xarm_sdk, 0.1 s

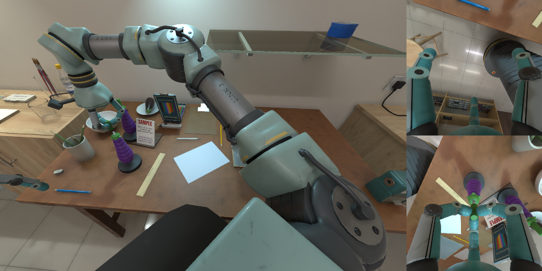R 601 -76 220, 0 0 -100, 82 -58 0, 10, tips 0 -13 132, 11 6 132, -11 6 132. L 480 201 210, 0 0 -100, 0 -100 0, 142, tips 0 82 147, 71 -41 147, -71 -41 147. Base. Head -41 43. Camera 89 -54 550, 55 -48 -69, -66 -75 0
right.set_servo_cartesian([600.6, -76.2, 220.0, -179.9, -0.1, 54.9])
right.set_gripper_position(58)
right.move_thumb(0.0, -13.4, 131.6)
right.move_index(11.0, 6.3, 132.1)
right.move_middle(-11.1, 5.7, 131.9)
left.set_servo_cartesian([479.6, 200.7, 210.2, 180.0, 0.1, 0.0])
left.set_gripper_position(850)
left.move_thumb(0.0, 82.0, 146.6)
left.move_index(71.1, -41.0, 146.5)
left.move_middle(-71.1, -41.0, 146.5)
base.move(0.0, 0.0, 0.0)
head.move(-41.2, 43.0)

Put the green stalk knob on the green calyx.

right.set_servo_cartesian([601.0, -75.5, 217.8, -180.1, -0.2, 54.8])
right.set_gripper_position(0)
right.move_thumb(0.0, -9.8, 129.3)
right.move_index(3.5, 3.1, 127.3)
right.move_middle(-4.4, 2.5, 128.0)
left.set_servo_cartesian([479.5, 200.7, 210.3, 180.0, 0.1, 0.0])
base.move(0.1, 0.1, 0.0)
